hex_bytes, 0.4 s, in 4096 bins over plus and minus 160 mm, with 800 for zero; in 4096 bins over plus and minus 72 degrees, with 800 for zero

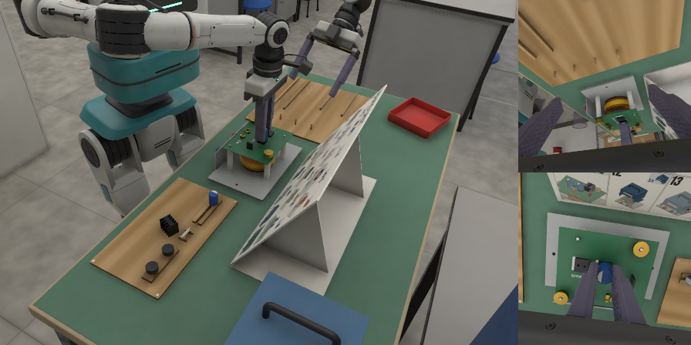R 40 586 834, 0 100 0, -46 0 -89, 20. L 181 558 1048, -42 77 -48, 75 0 -66, 128. Base. Camera 686, 3 65 76, 100 -5 0

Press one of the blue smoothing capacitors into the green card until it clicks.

80580480D800800800B7A800800800800800800000800800800
